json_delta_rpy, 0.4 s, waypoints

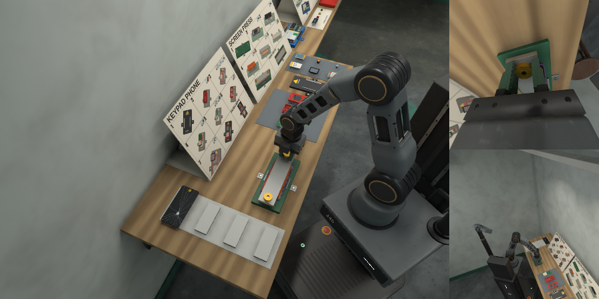R 155 -321 55, 0 0 -100, -47 88 0, 27. Base. Camera 701 209 1035, -29 -54 -79, -86 50 -2

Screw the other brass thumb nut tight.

{"arm": {"position": {"x": -0.1, "y": 0.2, "z": -0.1}, "rotation": {"roll": 0.0, "pitch": 0.0, "yaw": -53.5}, "grip": 0.18}, "base": {"forward": 0.1, "left": 0.0, "turn_left": 0.0}}
